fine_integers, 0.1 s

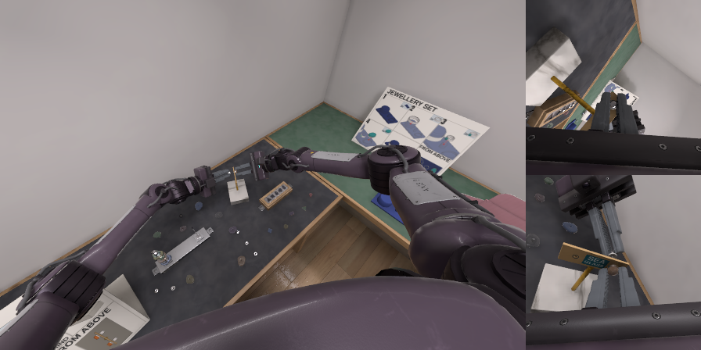R 643 -55 976, 32 84 -44, 82 -1 57, 13. L 645 -1 975, 44 -84 -31, 57 -1 82, 8. Base. Head -15 52. Camera 130 -20 1603, 59 -16 -79, -26 -97 0
64298,-5461,97616,-14317,-20055,-14782,1312,64546,-71,97451,16537,9114,-348,779,0,0,0,-2612,9084

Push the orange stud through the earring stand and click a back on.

64296,-5228,97589,-14322,-20071,-14765,10,64584,-118,97511,16537,9128,-328,0,-1,1,-3,-2608,9081
